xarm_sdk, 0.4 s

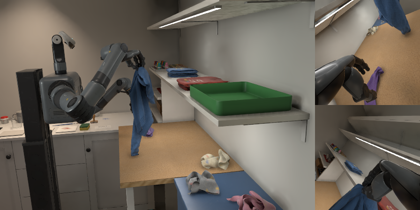R 469 -98 1332, 48 43 -77, 58 50 64, 0, tips 17 31 123, 23 47 124, 6 48 125, -13 48 121. L 475 295 987, 0 1 -100, -78 63 1, 60, tips 17 -9 123, 27 -85 125, 6 -85 124, -16 -85 121. Base. Camera 350 -1631 1463, 13 97 -22, 99 -15 -4
right.set_servo_cartesian([468.7, -98.2, 1332.4, 140.2, -0.5, 131.5])
right.set_gripper_position(0)
right.move_thumb(17.2, 31.5, 122.6)
right.move_index(23.5, 46.9, 123.6)
right.move_middle(5.6, 48.3, 124.7)
right.move_ring(-12.6, 47.8, 120.5)
left.set_servo_cartesian([474.7, 294.8, 987.3, 179.4, 0.3, -129.0])
left.set_gripper_position(531)
left.move_thumb(16.6, -8.6, 123.4)
left.move_index(27.0, -84.9, 124.7)
left.move_middle(5.6, -85.1, 124.5)
left.move_ring(-16.0, -84.7, 121.1)
base.move(0.0, 0.0, 0.0)

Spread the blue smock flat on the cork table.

right.set_servo_cartesian([468.5, -98.3, 1332.3, 140.1, -0.5, 131.4])
right.move_thumb(20.0, 60.6, 110.7)
right.move_index(22.5, 30.2, 114.9)
right.move_middle(5.6, 38.3, 119.1)
right.move_ring(-12.1, 47.7, 120.4)
left.set_servo_cartesian([474.5, 294.8, 987.4, 179.4, 0.3, -129.0])
left.set_gripper_position(534)
left.move_thumb(16.6, -8.3, 123.4)
left.move_index(27.1, -85.2, 124.7)
left.move_middle(5.6, -85.3, 124.5)
left.move_ring(-16.1, -84.9, 121.1)
base.move(0.1, 0.0, 0.0)
